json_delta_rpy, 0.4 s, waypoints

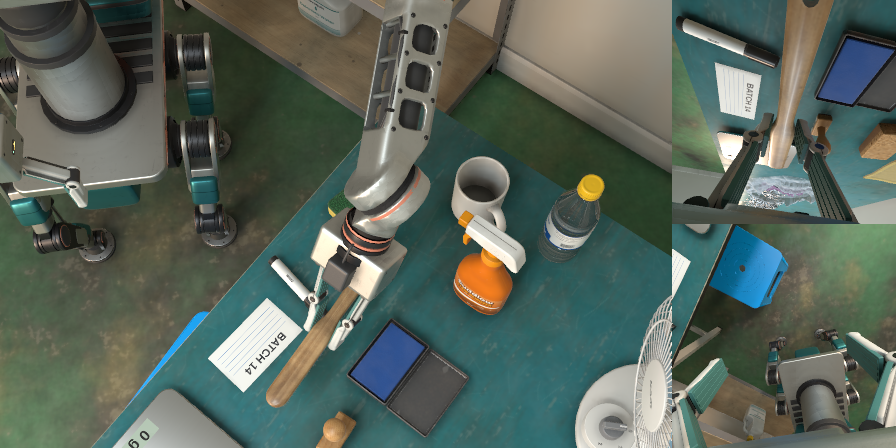R 491 63 231, 0 0 -100, 0 -100 0, 144. L 667 437 106, 35 -35 -87, 71 71 0, 29. Camera 964 464 1145, -40 0 -92, 11 99 -5

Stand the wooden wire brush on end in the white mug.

{"left": {"position": {"x": -44.0, "y": 41.0, "z": 46.6}, "rotation": {"roll": 19.9, "pitch": 11.3, "yaw": -7.6}, "grip": 0.00}}
